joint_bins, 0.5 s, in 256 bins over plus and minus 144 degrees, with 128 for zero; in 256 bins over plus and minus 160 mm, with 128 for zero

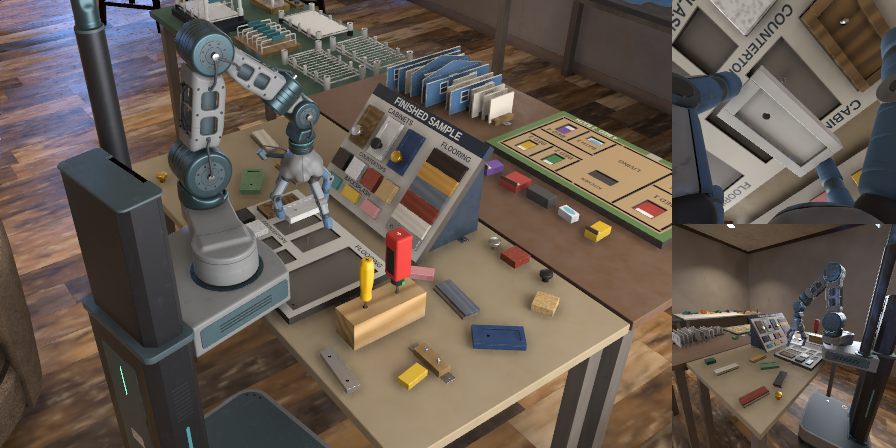R joints -67 81 2 139 -2 40 -3, 371 100 89, 0 2 -100, 99 -16 0, 106, tips 0 -63 157, 110 0 149, 0 62 157, -110 0 148. Torso joints 575. Base. Camera -657 -1077 1137, 57 59 -58, 71 -70 -1

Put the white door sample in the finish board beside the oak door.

121 132 135 125 128 123 132 146 128 128 128 128 128 128 128 128 128 128 128 128 129 128 128 128
